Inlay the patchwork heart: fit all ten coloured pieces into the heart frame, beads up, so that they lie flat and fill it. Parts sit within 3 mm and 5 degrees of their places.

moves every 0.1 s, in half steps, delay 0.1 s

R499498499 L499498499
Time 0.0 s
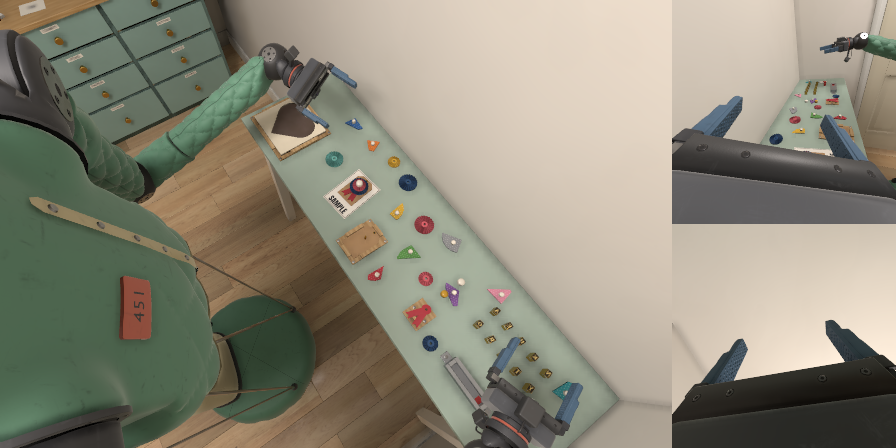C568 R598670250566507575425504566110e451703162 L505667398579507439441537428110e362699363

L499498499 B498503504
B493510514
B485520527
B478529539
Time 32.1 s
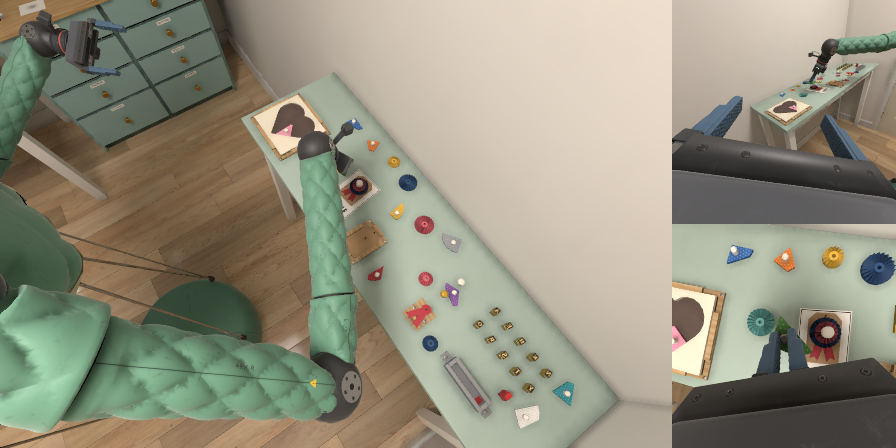C568 R503714389526587542586499448012e497670240 L356667448599507487485537408110e250699345

R447496560500460500500
R446496559500462500500
R446496559501462501500
R447498557501462501500
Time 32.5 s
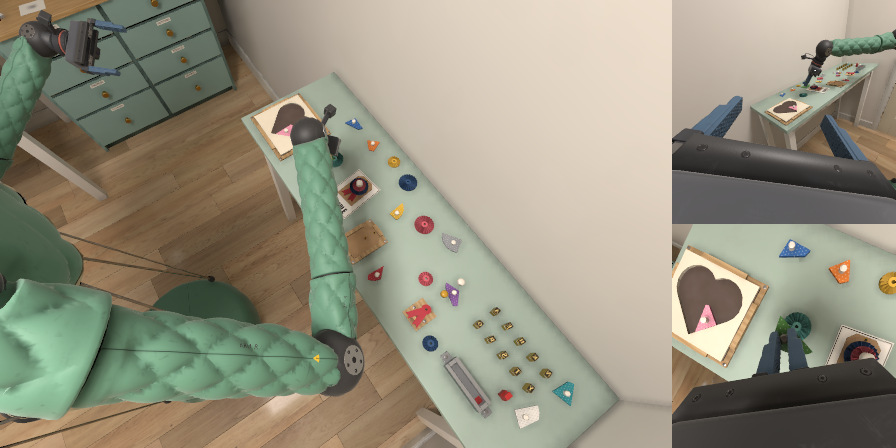C568 R491714404512587548597499477012e498670254 L355667448599507487486537408110e250699345

R447496557500462500500
R447498557500462500500
R445504556501462501500
R448508556501460501500
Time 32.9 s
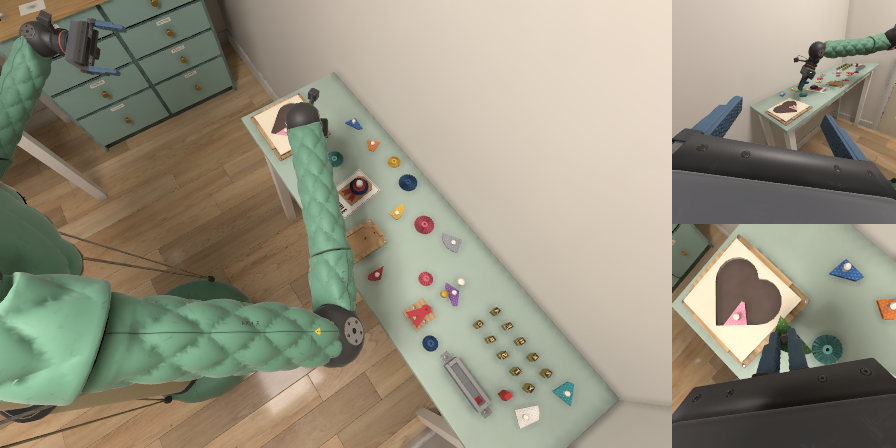C568 R481714415500587549600499501012e499670263 L355667448599507487486537408110e250699345

R455512548501464499500
R461518541501468499500
R471524527500474500500
R480528517500480500500
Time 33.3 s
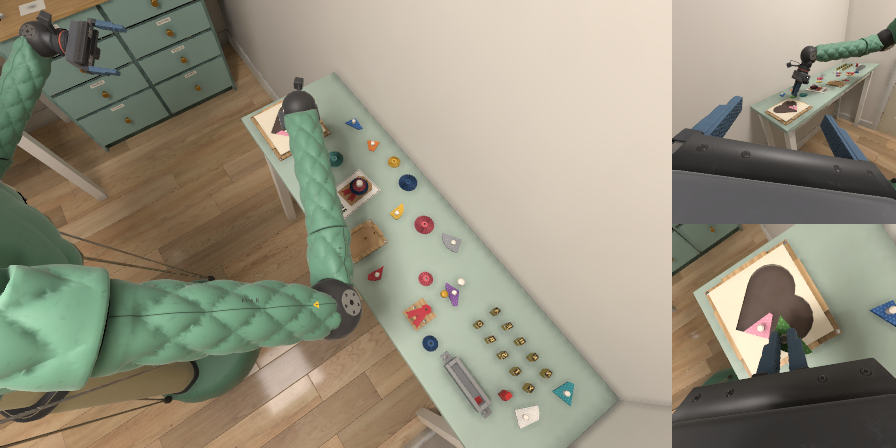C568 R471717426487587548596499528012e498669275 L355667448599507487486537408110e250699345

R491524508500486500500
R496520499500492500500
R500512497501496501500
R500506497
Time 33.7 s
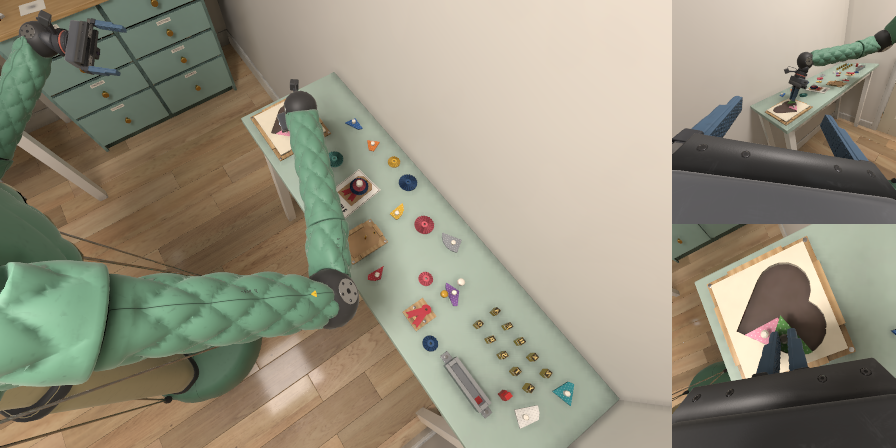C568 R468724429482587546592499539012e496670278 L355667448599507487486537408110e250699345

R500500497500500500500
hold
hold
hold
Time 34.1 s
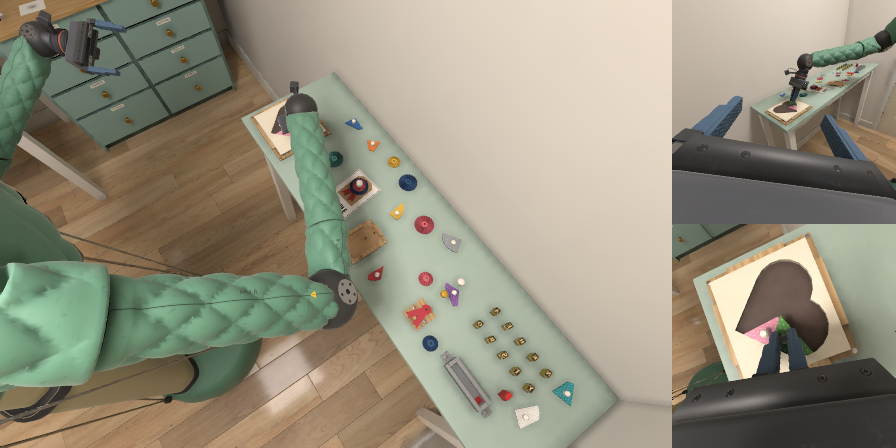C568 R468724429481587546592499539012e496670278 L355667448599507487486537408110e250699345

hold
hold
R504498496
hold
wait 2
